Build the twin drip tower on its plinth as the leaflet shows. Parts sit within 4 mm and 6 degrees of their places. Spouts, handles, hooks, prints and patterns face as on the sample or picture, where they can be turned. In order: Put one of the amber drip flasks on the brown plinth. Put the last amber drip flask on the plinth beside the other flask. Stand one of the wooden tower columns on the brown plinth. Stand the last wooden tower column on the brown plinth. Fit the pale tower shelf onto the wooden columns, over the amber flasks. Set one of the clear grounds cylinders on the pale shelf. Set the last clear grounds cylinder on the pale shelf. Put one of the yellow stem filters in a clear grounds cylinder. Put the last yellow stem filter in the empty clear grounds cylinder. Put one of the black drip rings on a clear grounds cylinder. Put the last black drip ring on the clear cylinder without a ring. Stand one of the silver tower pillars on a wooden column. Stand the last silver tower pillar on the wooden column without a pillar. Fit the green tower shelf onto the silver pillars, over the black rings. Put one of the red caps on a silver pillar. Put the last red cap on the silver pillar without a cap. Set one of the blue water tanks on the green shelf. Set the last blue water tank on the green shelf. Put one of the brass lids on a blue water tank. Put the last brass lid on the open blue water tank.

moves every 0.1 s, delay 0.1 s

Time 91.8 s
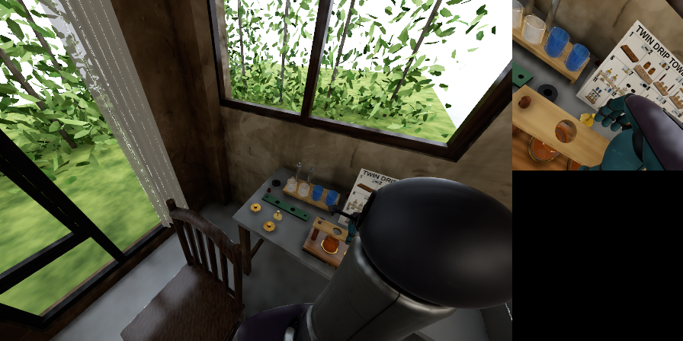C537 R590651340500600500556501583070t515505625i521591626m504588626r487583621l473588610e537536269

Rt501485498i502510499m502516500r503462450l507452462
Ri501508498r502481456l504470451
Rm501505499r501497477l500492464
Rt500499500i500503499l499502485
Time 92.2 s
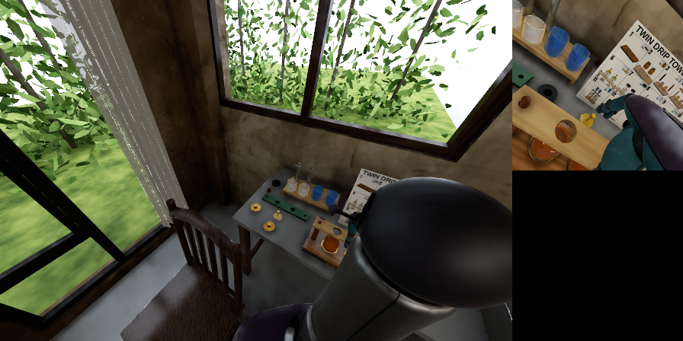C537 R590651340500600500556501583096t515489623i523603625m506604626r490540574l479537576e537536269

Rm500501500r500500498l500501496
hold
Rl501500498
R498497503500499500500t500511501i500488501m500488500
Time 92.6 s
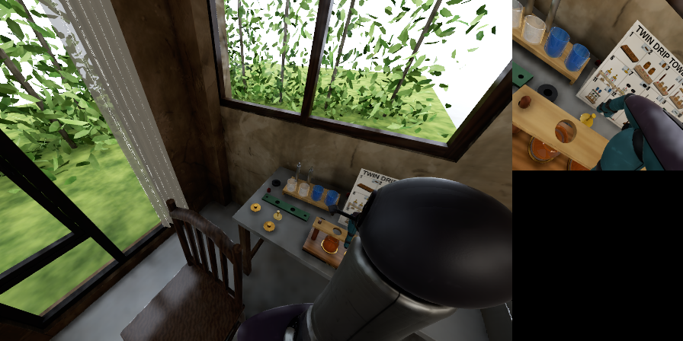C537 R590651340500600500556501583096t515488623i524606624m506607625r490540567l478539560e537536269

R495492511500497500500i500488501
R490488525500494500500t500513501i500487501m500489500
R484487541500491500500t500505500i500498500m500500499
R479488552500489500500t500511501i500496500m500495500r500500499l500500499
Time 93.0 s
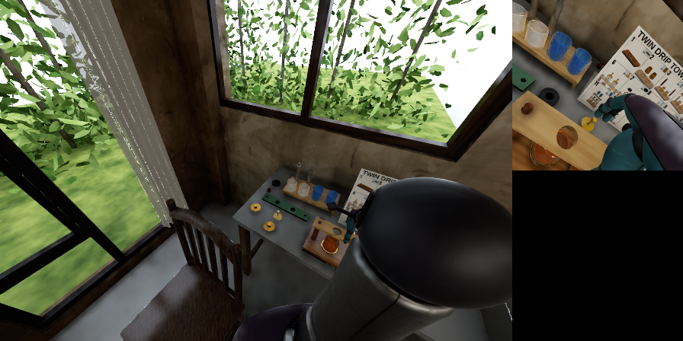C537 R588648345500600500553501585078t515500624i523592626m506595625r490540566l479539559e536536271

R476490560500487500500t500505500r500500499l500501500
R475492563500487500500t500503500r500499500
R474494564500486500500t500501500r500500501l500500501
R474495564500486500500t501516499i500492500m500492499r500500498l500500499
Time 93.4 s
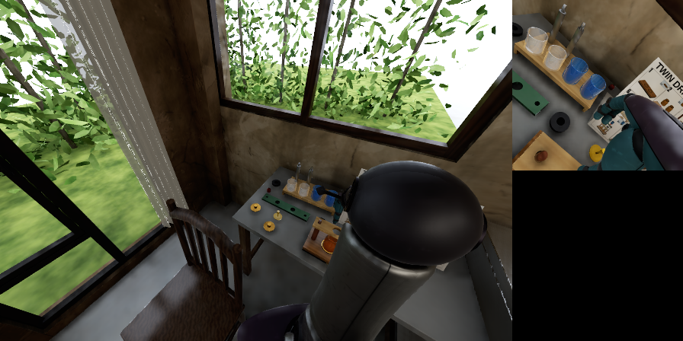C537 R580645365500600499540501592069t515506625i523589626m506590625r490540566l479540559e538538281

R474495564501486500500t500499500i500501500m500499500r500501500l500499500
R474496564501487500500t500509500i500495500m500494500r500500499l500500499
R473496564501486500500t499491500i500503500m500502501r500500501l500500501e502516541
R474497564501486500500m500501500e502518542
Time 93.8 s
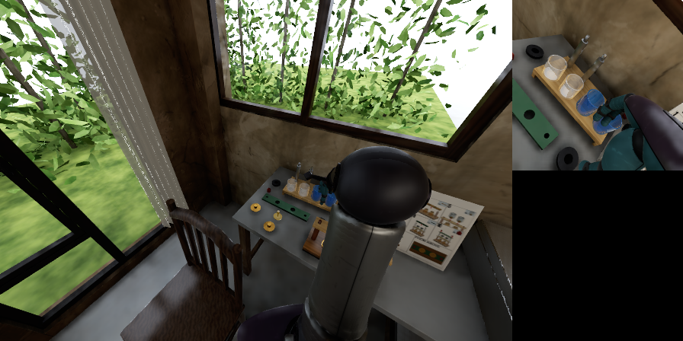C537 R572644386500600499525501597058t515513625i523586626m506586625r490540565l478539559e539543295

R474497564501486501500
R474498563501486501500
R474501563501487500500
R475507562501487500500
